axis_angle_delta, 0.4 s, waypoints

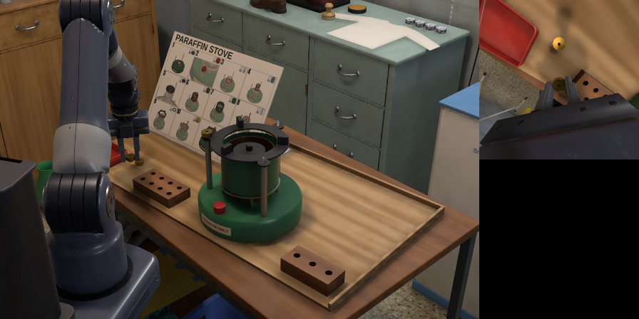R 516 147 76, 0 0 -100, 45 -89 0, 25. Base. Camera -803 -616 946, 81 28 -51, 32 -95 -2

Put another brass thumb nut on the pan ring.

position: 0.5 -7.4 9.8; rotation: 0.00 -0.01 1.00 27.6; gripper: 0.1
